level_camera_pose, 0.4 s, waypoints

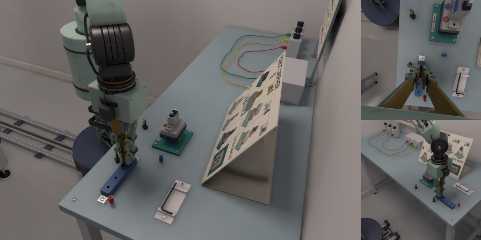R -144 575 569, 0 100 0, 90 0 -44, 7. Camera 629, 1 61 79, 100 -2 0
R464644392500600500590500456007

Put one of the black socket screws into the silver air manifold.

R465638393500600500590500456000
